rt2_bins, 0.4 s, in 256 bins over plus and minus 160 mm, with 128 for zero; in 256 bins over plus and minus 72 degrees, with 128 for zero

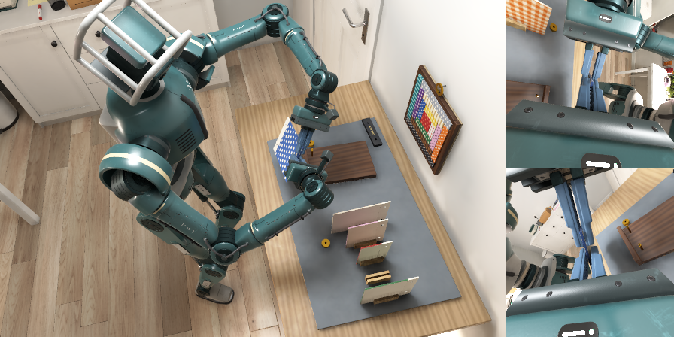R 421 24 209, -43 80 -42, 85 20 -48, 8. L 433 39 239, -23 -68 -70, -85 -20 48, 3. Base. Camera 561 -698 1237, -21 53 -82, 97 21 -11

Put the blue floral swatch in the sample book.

0 130 126 129 128 128 128 185 129 130 127 128 128 128 254 128 128 128
